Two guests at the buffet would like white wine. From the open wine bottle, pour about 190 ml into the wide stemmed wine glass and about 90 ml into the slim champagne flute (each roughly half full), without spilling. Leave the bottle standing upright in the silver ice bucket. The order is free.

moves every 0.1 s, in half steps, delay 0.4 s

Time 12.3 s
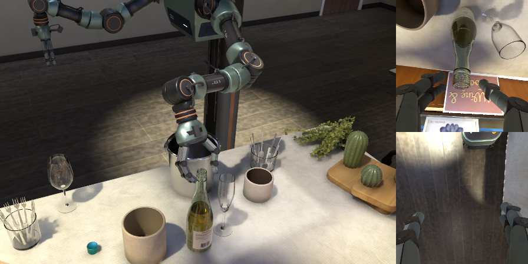C533 R336667656500600500548500412126t500425646i512574647m488574647e402635692 L507666460531582451584500554056t500537646i512464646m488464647e541627549

hold
L500506506t500496500i500504500m500504500
L500514508t500495500i500505500m500505500
L496522511t500495500m500505500
L494526511t500495500i500505500m500505500
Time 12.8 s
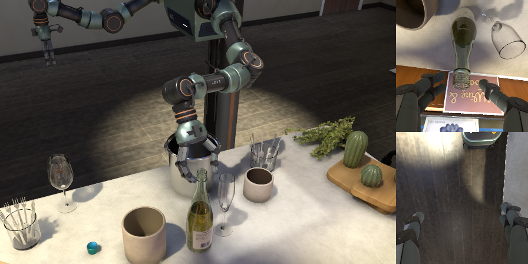C533 R336667656500600500548500412126t500425646i512574647m488574647e402635692 L507666460531582451584500554056t500537646i512464646m488464647e541627549

L496522511t500495500i500505500m500505500
L499514510t500494500m500505500
Lt500494500i500504500m500505500
Lt500494500i500504500m500505500
Lt500494500i500504500m500505500
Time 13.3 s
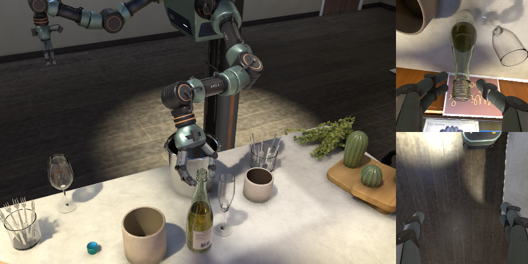C533 R336667656500600500548500412126t500425646i512574647m488574647e402635692 L505672461531582451584500554046t500532646i512469646m488469647e541630550

Lt500494500i500504500m500505500
Lt500494500i500504500m500505500
Lt500494500i500504500m500505500
Lt500500499i500504501m500502500
L501498503t500500499i500504500m500500499
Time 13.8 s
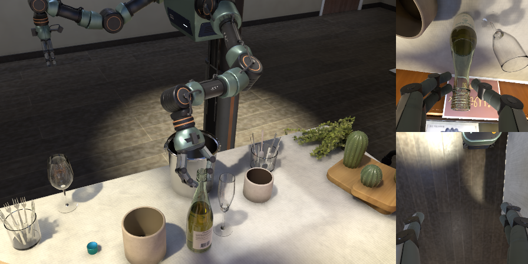C533 R336667656500600500548500412126t500425646i512574647m488574647e402635692 L505674462531582451584500554030t500523646i512475646m488477647e541631550

Li500505500m500500499
Li500506500
Lt500499500i500502500
Lt500490497i500505498m500506499
Lt500481493i500512495m500513496
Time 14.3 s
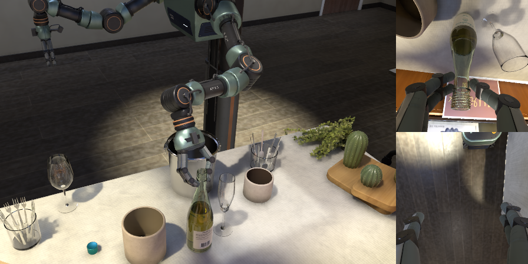C533 R336667656500600500548500412126t500425646i512574647m488574647e402635692 L505674462531582451584500554024t500521646i512481647m488480647e541631550

Lt500475489i500517493m500517494
Li500517493
Li500518492m500518493
Li500517493
hold
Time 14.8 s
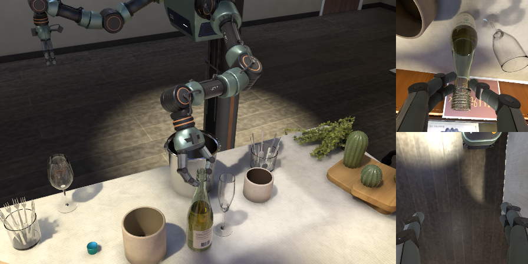C533 R336667656500600500548500412126t500425646i512574647m488574647e402635692 L505674462531582451584500554020t500520645i512483647m488481646e541631550

hold
L501498503
hold
hold
L501494503
